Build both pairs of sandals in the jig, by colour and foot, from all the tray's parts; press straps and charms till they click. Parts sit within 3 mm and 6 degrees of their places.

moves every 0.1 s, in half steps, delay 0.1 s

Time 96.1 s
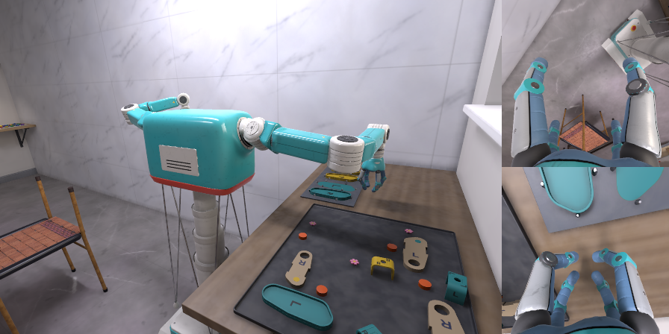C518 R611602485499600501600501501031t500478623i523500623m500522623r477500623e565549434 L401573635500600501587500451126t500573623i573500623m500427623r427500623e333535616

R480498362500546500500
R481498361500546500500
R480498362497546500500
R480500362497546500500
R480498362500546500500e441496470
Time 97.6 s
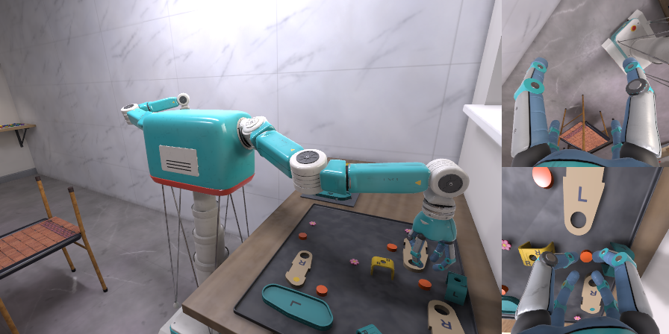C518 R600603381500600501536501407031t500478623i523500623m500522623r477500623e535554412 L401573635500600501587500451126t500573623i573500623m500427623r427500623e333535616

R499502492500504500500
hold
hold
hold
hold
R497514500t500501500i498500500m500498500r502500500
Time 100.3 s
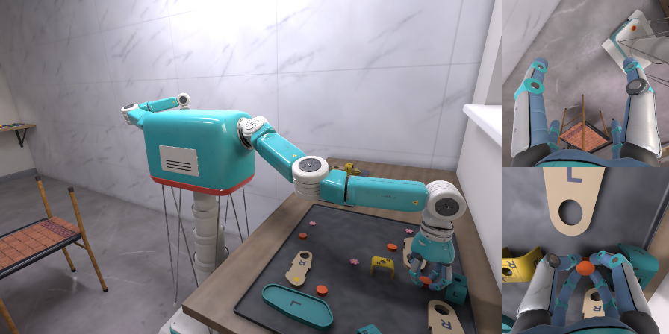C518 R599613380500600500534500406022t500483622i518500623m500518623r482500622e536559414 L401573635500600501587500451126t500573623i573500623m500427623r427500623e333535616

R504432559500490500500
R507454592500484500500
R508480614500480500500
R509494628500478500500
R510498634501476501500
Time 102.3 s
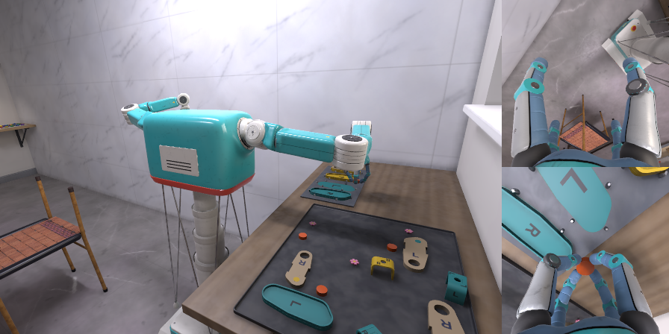C518 R604601512500600499591500458022t500483622i518500623m500518623r482500622e574549447 L401573635500600501587500451126t500573623i573500623m500427623r427500623e333535616

R509496596503482500500
R507498594501484501500
R508500603501482501500
R509498617503480500500
R508496627501478499500
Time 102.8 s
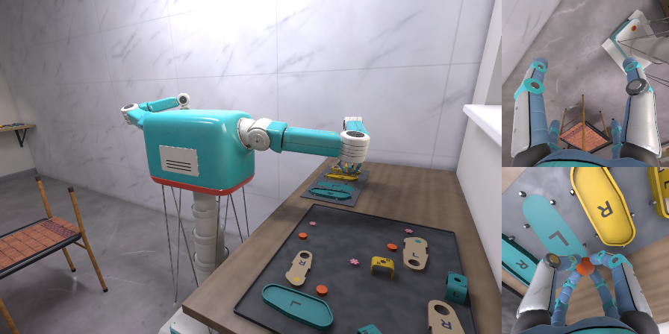C518 R606602540499600500596501474022t500483622i518500623m500518623r482500622e583556472 L401573635500600501587500451126t500573623i573500623m500427623r427500623e333535616

R507496634501478499500
R508498636501476499500
R510506631501476499500
R506516614501480499500
R504528589501484499500
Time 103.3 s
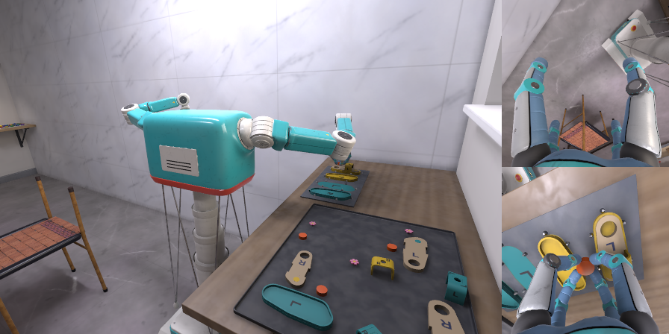C518 R607603572499600500600501493022t500483622i518500623m500518623r482500622e583561501 L401573635500600501587500451126t500573623i573500623m500427623r427500623e333535616

R505530561501490499500
R503522532501494499500
R501510511
hold
hold
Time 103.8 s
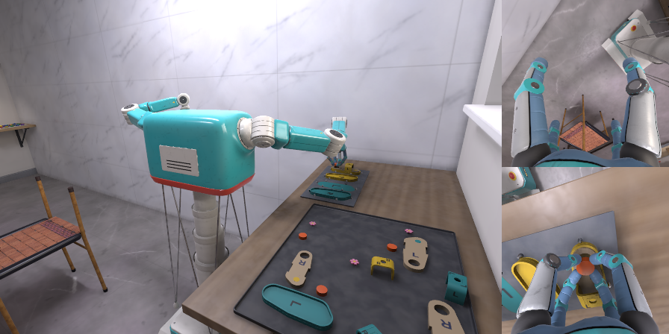C518 R607609584500600500600500500022t500483622i518500623m500518623r482500622e579563517 L401573635500600501587500451126t500573623i573500623m500427623r427500623e333535616

hold
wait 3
R499498499
R499502499
R499504499
R499506499
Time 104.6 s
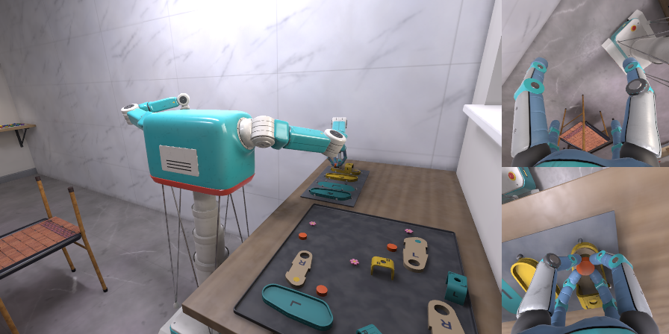C518 R607609584500600500600500500022t500483622i518500623m500518623r482500622e579563517 L401573635500600501587500451126t500573623i573500623m500427623r427500623e333535616

R499506499
R499504499
R500502500
hold
hold
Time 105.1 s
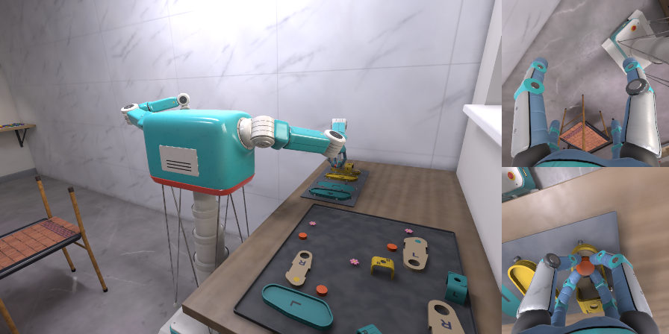C518 R607611584500600500600500500022t500483622i518500623m500518623r482500622e579564517 L401573635500600501587500451126t500573623i573500623m500427623r427500623e333535616

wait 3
R499498499t500503499i496500499m500496499r503500499
R499496499t500499500i499500500m500499500r501500500
R499492499t500498500i502500500m500501500r499500500
R499486499t500497500i503500500m500503500r497500500
R500484500
R501488499t500499500
R500492497t500499500i501500500
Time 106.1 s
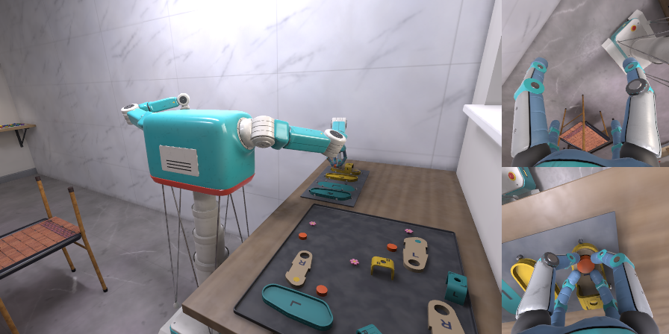C518 R607609584500600500600500500028t500480623i520500623m500520623r480500623e579563517 L401573635500600501587500451126t500573623i573500623m500427623r427500623e333535616

Rt500499500i501500500m500501500
Ri501500500m500501500r499500500
hold
Rt500499500i501500500
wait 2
R500486497t500491500i509500500m500509500r491500500
R499474489500502500500t500487500i513500500m500513500r487500500
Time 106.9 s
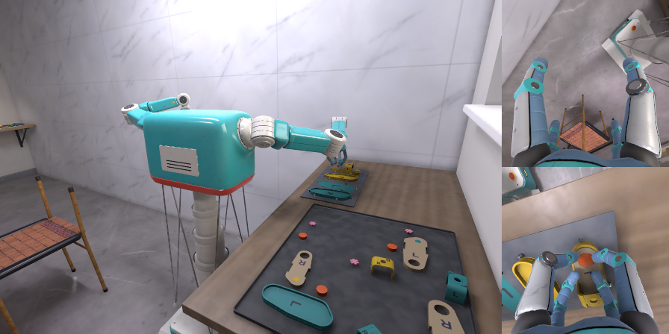C518 R607608584500600500600500500031t500478623i522500623m500522623r478500623e579563517 L401573635500600501587500451126t500573623i573500623m500427623r427500623e333535616

R502464464500506500500
R503464436500512500500i507500500
R505476403501518501500
R507490381500522500500e517492379
R509496366500524500500
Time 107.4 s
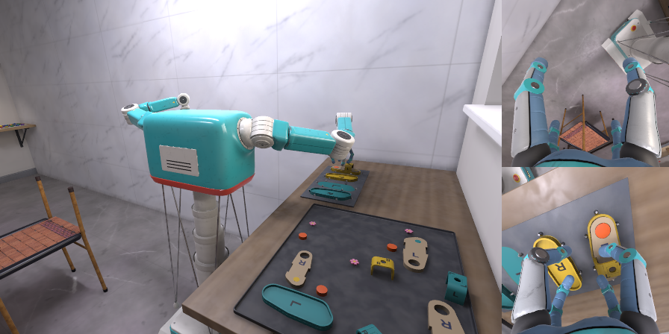C518 R609602567500600500599500489056t500465623i534500623m500534623r466500623e583562504 L401573635500600501587500451126t500573623i573500623m500427623r427500623e333535616

R507496362500524500500
R508496361499524501500
R509498363499524501500
R507498381500520500500
R505498400500518500500e474432418
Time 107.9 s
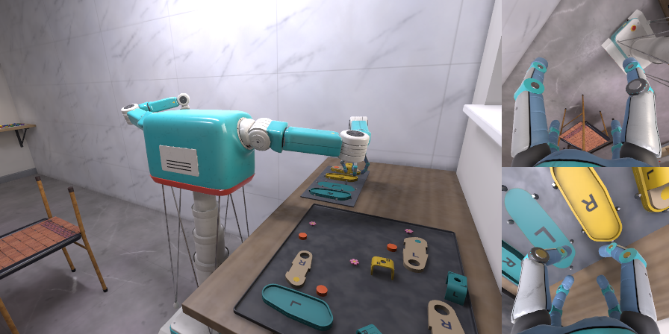C518 R612602528500600500594500466056t500465623i535500623m500535623r465500623e581550463 L401573635500600501587500451126t500573623i573500623m500427623r427500623e333535616

R506498409499516501500e472434432 Le500502500
R505498413499514501500e468468440
R503500415500514500500e468514440
R504502410499516501500e464538438
R506500393499520501500e455536433
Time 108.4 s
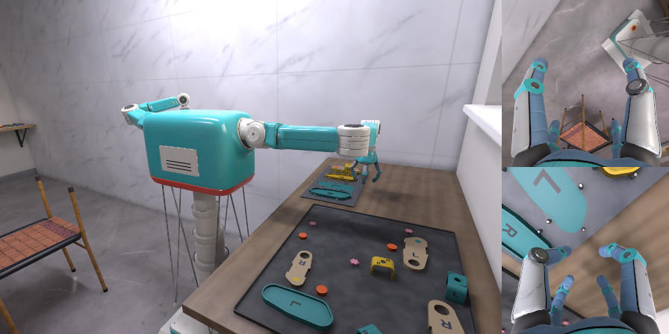C518 R615602505500600501588501453056t500465623i535500623m500535623r465500623e573546445 L401573635500600501587500451126t500573623i573500623m500427623r427500623e333536616

R506500375499522501500e448538432
R509496363499524499500e442528433
R508498358499526499500
R507498359497526500500
R510498362499524501500
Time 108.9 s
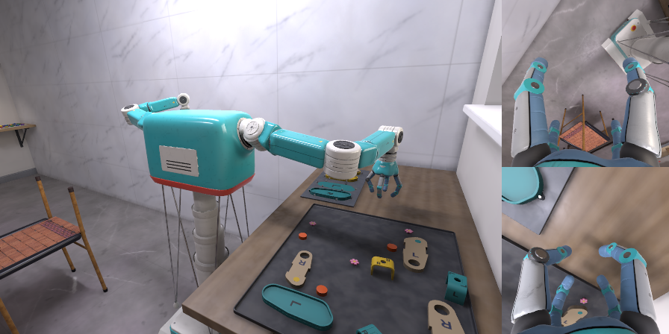C518 R618602469500600500575500434056t500465623i535500623m500535623r465500623e559553428 L401573635500600501587500451126t500573623i573500623m500427623r427500623e333536616

R510498365500524500500
R507498368499524499500
R504502386499520499500
R505508413499514499500
R504510447499510501500
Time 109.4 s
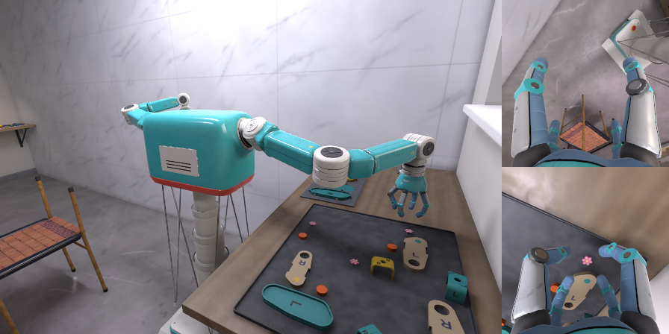C518 R621603437500600501561500421056t500465623i535500623m500535623r465500623e550555421 L401573635500600501587500451126t500573623i573500623m500427623r427500623e333536616

R503508476
R501504493
R500500497499500499500
hold
R500498500
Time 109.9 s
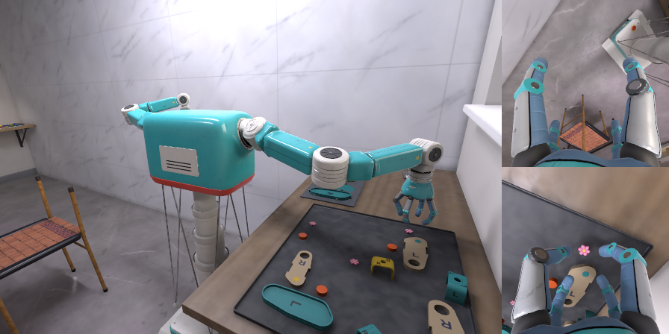C518 R621604434500600500559500419056t500465623i535500623m500535623r465500623e550555421 L401573635500600501587500451126t500573623i573500623m500427623r427500623e333536616

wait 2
R497518503t500501500i499500500m500498500r501500500
R496538504t500509500i490500500m500490500r509500500
R496548504t500511500i488500500m500488500r511500500
R497546503t500511500i488500500m500488500r511500500
R500534500t500511500i488500500m500488500r511500500
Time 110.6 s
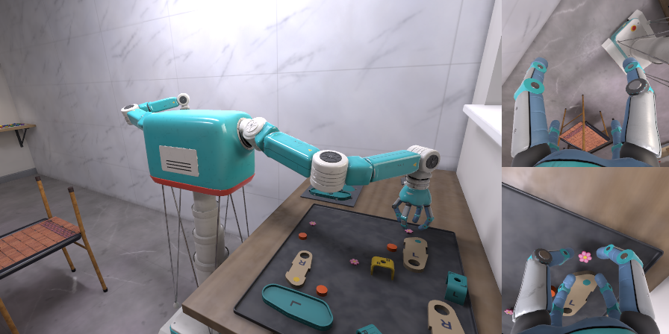C518 R621612435500600500559500419039t500474623i526500623m500526623r473500623e550559422 L401573635500600501587500451126t500573623i573500623m500427623r427500623e333536616

R500520500t500511500i489500500m500489500r511500500
R499508499t500502499i496500498m500496498r503500499
Rt500504498i492500496m500492496r507500497
Rt500501500i498500499m500498499r501500499
Rt500504499i494500498m500494498r506500498
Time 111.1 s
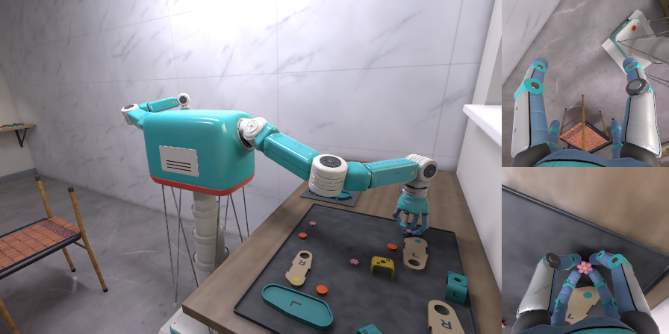C518 R620617435500600500559500419021t500482622i517500622m500516622r482500622e549561422 L401573635500600501587500451126t500573623i573500623m500427623r427500623e333536616

Rt500504499i493500498m500494498r507500498
Rm500493498
hold
hold
hold
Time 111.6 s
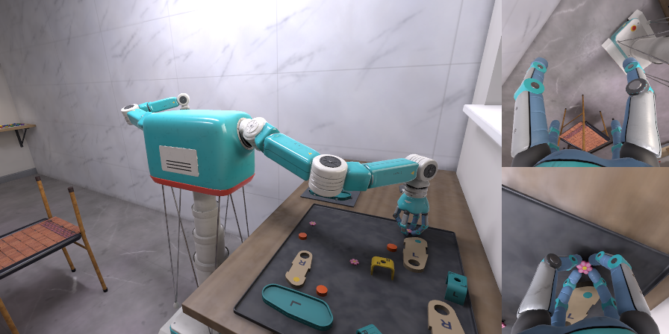C518 R620617435500600500559500419018t500484622i516500623m500515623r482500623e549561422 L401573635500600501587500451126t500573623i573500623m500427623r427500623e333536616

hold
hold
R502474504
R501448511500502500500
R501432533
R502430558500502500500
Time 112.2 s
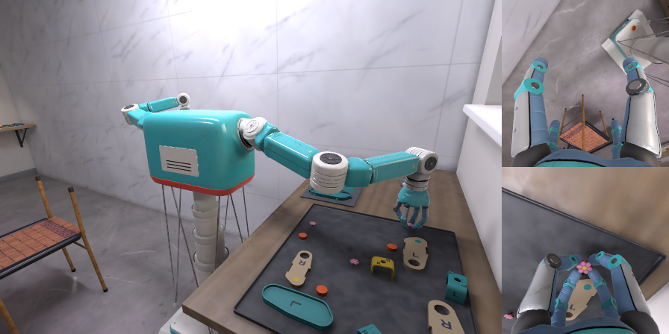C518 R620608438500600500558500419018t500484622i516500623m500515623r482500623e550557422 L401573635500600501587500451126t500573623i573500623m500427623r427500623e333536616

R504452589
R504480610500504500500
R505494624
R505496627503504500500
R504496629e548492545
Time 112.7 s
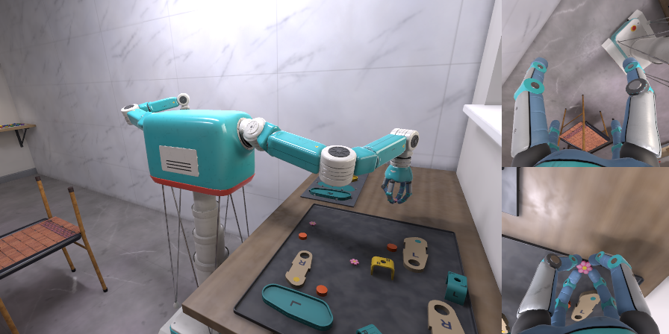C518 R621601467500600500556500417018t500484622i516500623m500515623r482500623e560556430 L401573635500600501587500451126t500573623i573500623m500427623r427500623e333536616

R504498629500504500500e554480553
R507498629500504500500
R505498627
R503496623503504500500
R503496617
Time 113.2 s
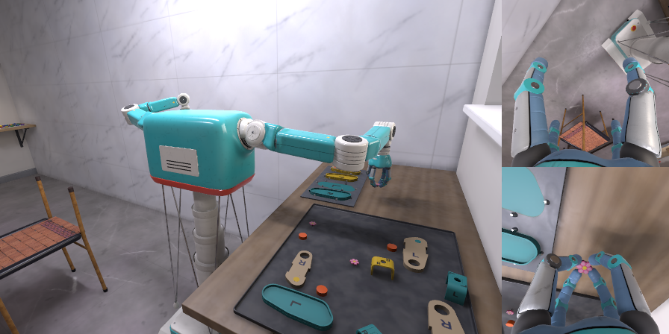C518 R621601499500600499554500416018t500484622i516500623m500515623r482500623e572552443 L401573635500600501587500451126t500573623i573500623m500427623r427500623e333536616

R506498614503504500500
R506498617
R505498622500502500500
R504496626500504500500
R504496629
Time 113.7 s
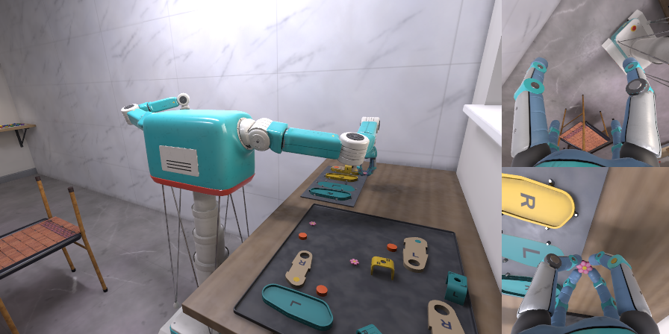C518 R621602531499600499551500414018t500484622i516500623m500515623r482500623e582556467 L401573635500600501587500451126t500573623i573500623m500427623r427500623e333536616

R504496629501502499500
R505496627501504499500
R503496623
R502498609501502499500
R501500584
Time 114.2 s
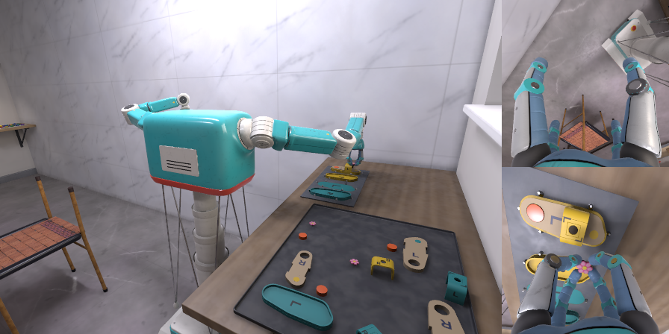C518 R621601565499600499549500413018t500484622i516500623m500515623r482500623e584560502 L401573635500600501587500451126t500573623i573500623m500427623r427500623e333536616

R502502549
R501502523
R501500508i493500497m500493497r506500498
hold
hold
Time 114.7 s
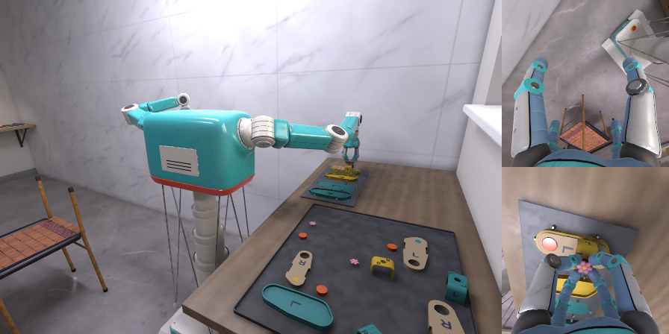C518 R621602575500600500548500412018t500484622i516500623m500515623r482500623e581559516 L401573635500600501587500451126t500573623i573500623m500427623r427500623e333536616

hold
R500498497
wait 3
R497496497
R497498497
R497500497
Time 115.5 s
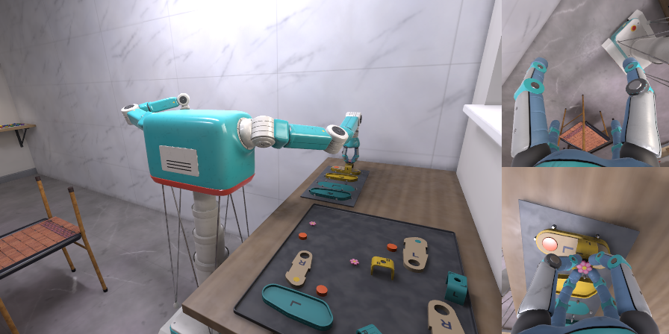C518 R621602575500600500548500412018t500484622i516500623m500515623r482500623e581559516 L401573635500600501587500451126t500573623i573500623m500427623r427500623e333536616

R499504499
R499506499
R499506499
R499502499
R499500499
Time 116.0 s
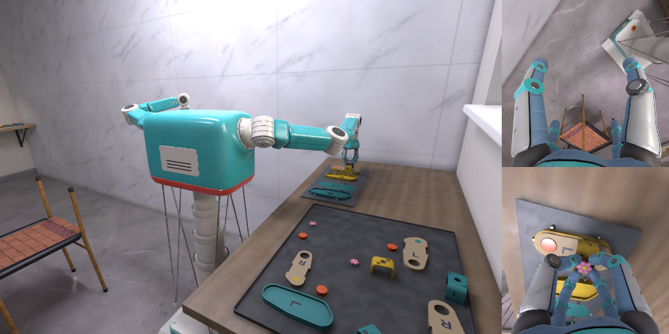C518 R621604575500600500548500412018t500484622i516500623m500515623r482500623e581560515 L401573635500600501587500451126t500573623i573500623m500427623r427500623e333536616

R499500499
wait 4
Rt500502499i497500499m500496498r503500499
R500496500t500501500i499500500m500499500r501500500
R500490500t500498500i502500500m500502500r498500500
R499482499t500497500i503500500m500503500r497500500
R500480497t500496500i504500500m500504500r496500500
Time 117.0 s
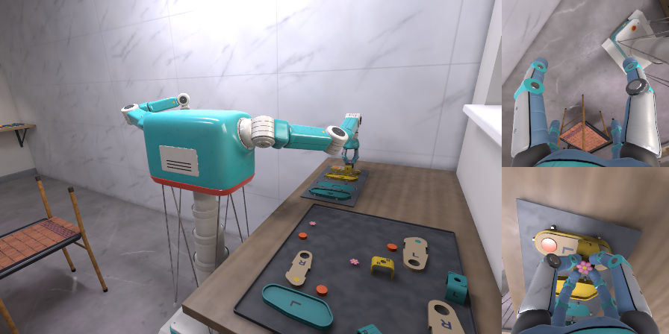C518 R621603575500600500548500412021t500482623i518500623m500516623r481500623e581559515 L401573635500600501587500451126t500573623i573500623m500427623r427500623e333536616

R501486499i503500500m500503500r497500500
R501492499i503500500m500504500r499500500
Rt500499500m500503500r499500500
R499496499t500499500m500503500
Ri501500500
hold
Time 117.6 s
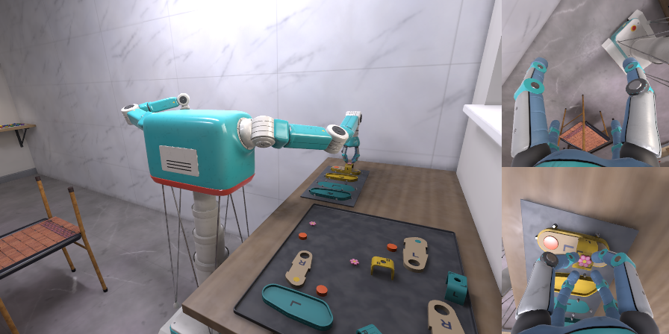C518 R621601575500600500548500412030t500478623i522500623m500522623r478500623e581559515 L401573635500600501587500451126t500573623i573500623m500427623r427500623e333536616

hold
R496498499t500504500i496500500m500496500r505500500
R496500499
R496500499t500504500i496500500m500496500r505500500
R499500499t500504500i495500500m500495500r505500500
R499500499t500504500i495500500m500495500r505500500
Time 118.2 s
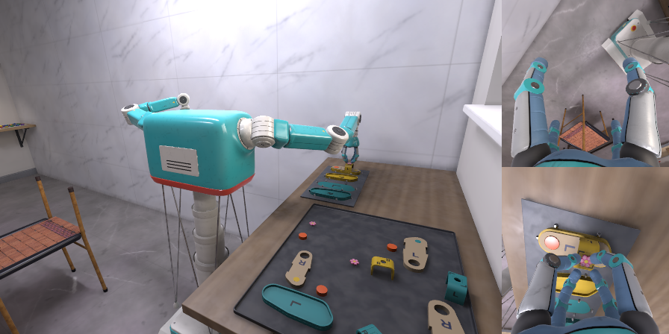C518 R620602575500600500548500412022t500483623i518500623m500518623r483500623e581559515 L401573635500600501587500451126t500573623i573500623m500427623r427500623e333536616

R499500499t500504500i495500500m500495500r505500500
R499500499t500504500i495500500m500495500r505500500
R499502499t500504500i495500500m500495500r505500500
R500506500t500504500i495500500m500495500r506500500
R500510500t500504500i495500500m500495500r506500500
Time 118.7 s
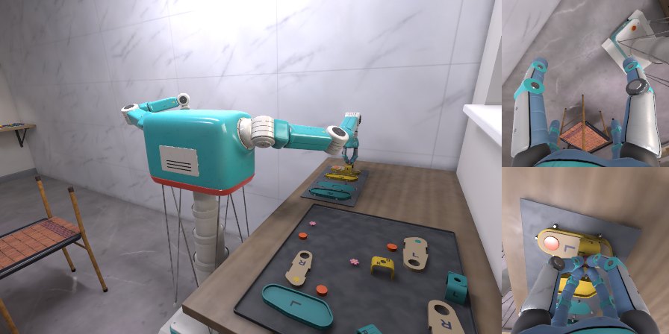C518 R620603575500600500548500412009t500489623i511500623m500511623r490500623e581560515 L401573635500600501587500451126t500573623i573500623m500427623r427500623e333536616

R499518499t500504500i495500500m500495500r506500500
R500526497t500504501i495500500m500494500r506500500
R500530497t500505500i494500500m500494500r506500499
R501534499t500506499
Rt500506497i491500496m500491496r509500496
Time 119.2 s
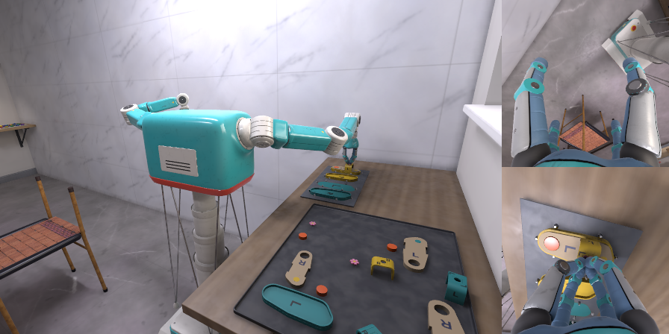C518 R620603575501600501548500412002t500492624i508500625m500508625r493500625e581560515 L400573635500600501587500451126t500573623i573500623m500427623r427500623e333536616

Rt500506496i491500495m500490495r510500495
Rt500506497i490500495
Rt500506497
R501532499t500505497i492500496m500492496r509500496
R501524499t500491502i507500501m500506501r494500501
R501512499t500465503i535500503m500534503r466500503
R501500499t500449500i553500500m500553500r447500500
R501488499t500458498i553500499m500555498r447500499
R500478500t500474495i538500495m500536495r465500495
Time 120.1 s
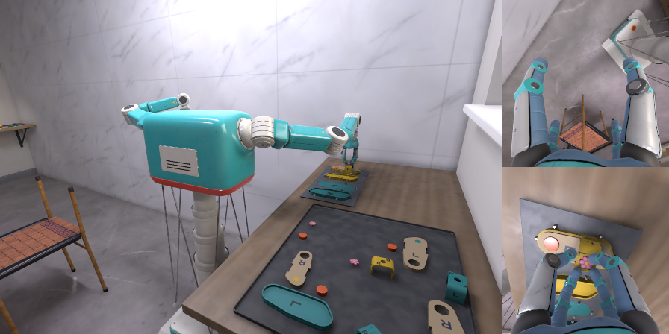C518 R620603575500600500548500412051t500464628i528500627m500529627r471500627e581560515 L401573635500600501587500451126t500573623i573500623m500427623r427500623e333536616

R499478499t500489497i516500496m500515496r484500496
R499488499
Ri501500500r498500500
hold
hold
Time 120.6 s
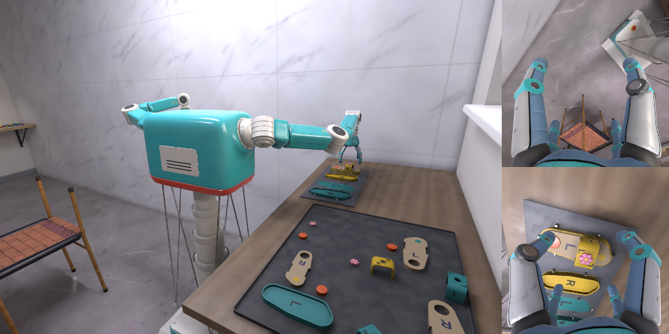C518 R620600575500600500548500412111t500438623i563500623m500563623r437500623e581559515 L401573635500600501587500451126t500573623i573500623m500427623r427500623e333536616

Ri499500500r501500500
B495500500
B486500501
B476500502
B468500503
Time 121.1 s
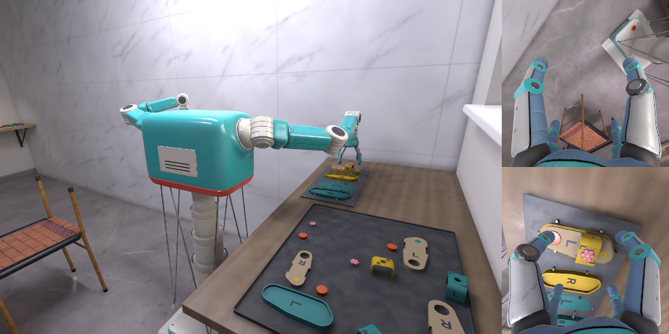C518 R618601571500600500549500413112t500438623i562500623m500563623r438500623e578559510 L398573631500600500587500451126t500573623i573500623m500427623r427500623e330536611

B459500504
B451500505
B444500506
B438500507
B434500507
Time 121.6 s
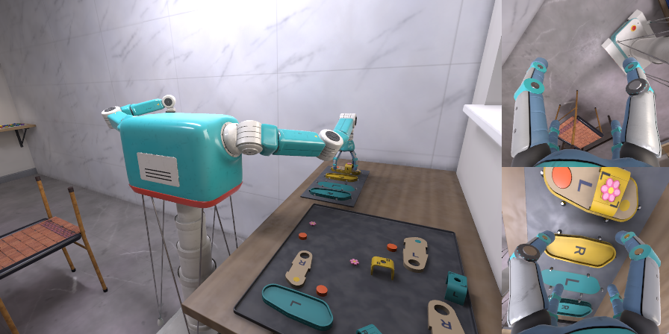C518 R605600551500600500550500413112t500438623i562500623m500563623r438500623e568559494 L385573609500600501588500452126t500573623i573500623m500427623r427500623e319536591

B432500507
B431500508
B431500508
B433500508
B437500508
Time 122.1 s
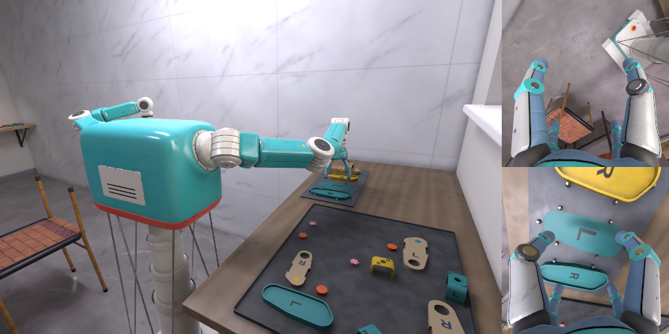C518 R587600522500600500551500414112t500438623i562500623m500563623r438500623e551559464 L366573575500600501589500454126t500573623i573500623m500427623r427500623e300536557

B443501508
B449501508
B456501508
B465500509
B474500509
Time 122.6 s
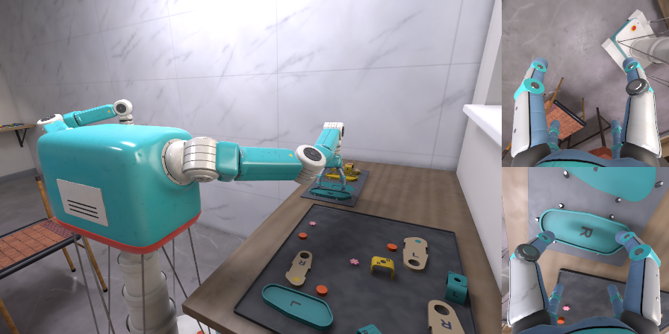C518 R573600498500600500552500415112t500438623i562500623m500563623r438500623e536559437 L351573548500600501589500455126t500573623i573500623m500427623r427500623e284536526

B484501507
B492501505
B488501499
B475501489
R496492489 B463501482
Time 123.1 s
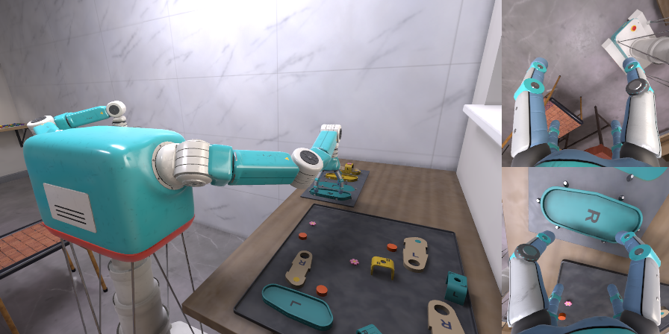C518 R570601491500600499552500414112t500438623i562500623m500563623r438500623e534559432 L349574543500600500589500454126t500573623i573500623m500427623r427500623e281536520

B460500482
B467500482
B481499486
hold
hold
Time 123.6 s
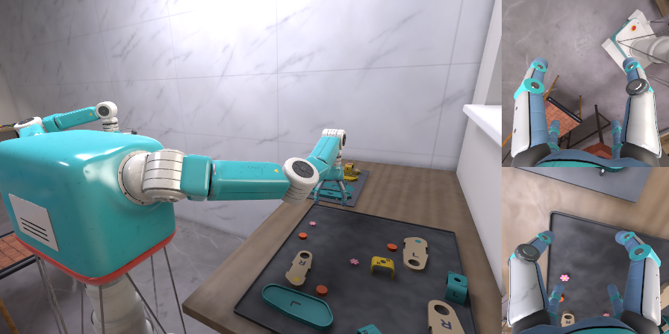C518 R565600468500600500548500412112t500438623i562500623m500563623r438500623e525559409 L346573530500600501587501450126t500573623i573500623m500427623r427500623e278536512

hold
hold
hold
hold
hold
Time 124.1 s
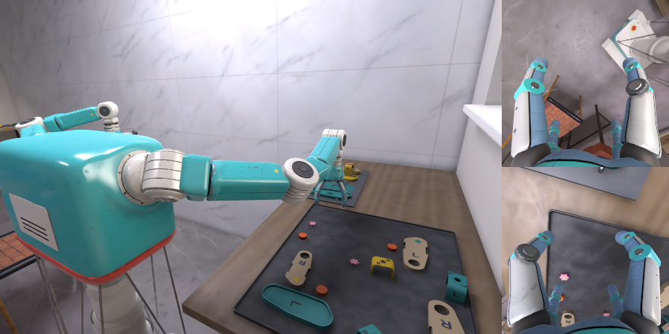C518 R566600467500600500547500412112t500438623i562500623m500563623r438500623e525559408 L347573531500600501586500450126t500573623i573500623m500427623r427500623e279536512

hold
hold
R497496497 B500500500
R492498488
R484498470500502500500
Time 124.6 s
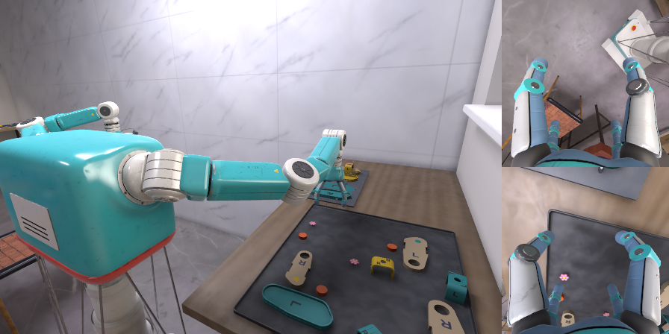C518 R565600467500600500547500412112t500438623i562500623m500563623r438500623e525559408 L347573531500600501586500449126t500573623i573500623m500427623r427500623e279536512

R470496444500504500500
R453496421500506500500e513508389
R440496399500508500500e509496363
R431498385501508501500
R428498383501508501500
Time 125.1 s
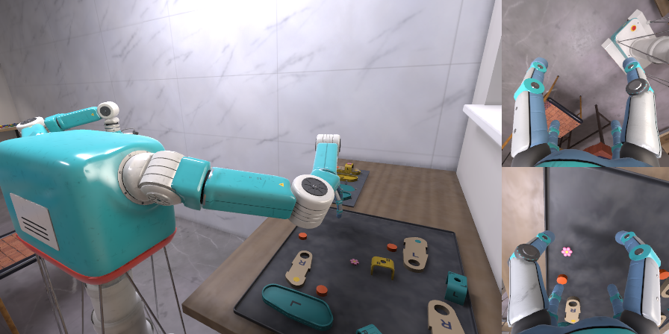C518 R553600443500600500542500409112t500438623i562500623m500563623r438500623e528561376 L347573531500600501586500449126t500573623i573500623m500427623r427500623e279536512

R431496385501508501500e476460364
R441496400499506501500e473446385
R451496419499506501500e472444411
R456498426e468440421
R456498429501504501500e464456429
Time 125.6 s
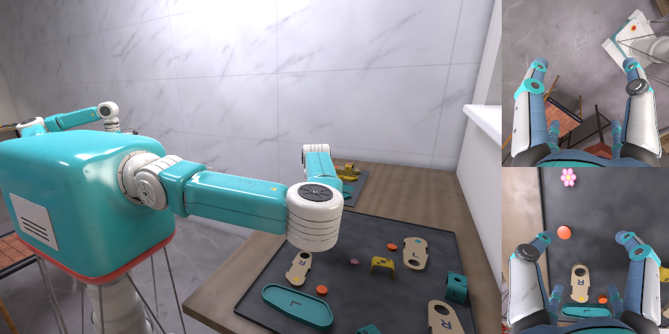C518 R540600420500600500537500407112t500438623i562500623m500563623r438500623e523551351 L347573531500600501586500449126t500573623i573500623m500427623r427500623e279536512

R456500429499504501500e460496433
R457500428499506501500e455526433
R460504430500506500500e449538434
R463510436500504500500
R473512452
